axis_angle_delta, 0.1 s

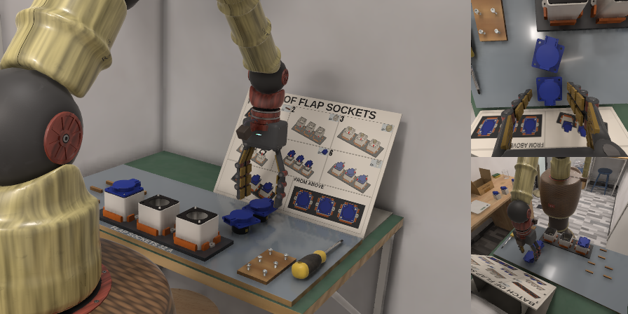R 722 111 74, 0 0 -100, -1 100 0, 80. Camera -309 -507 559, 79 53 -31, 57 -82 5

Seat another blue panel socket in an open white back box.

position: 0.0 0.0 -1.3; rotation: -0.60 0.80 -0.01 0.1; gripper: 5.6
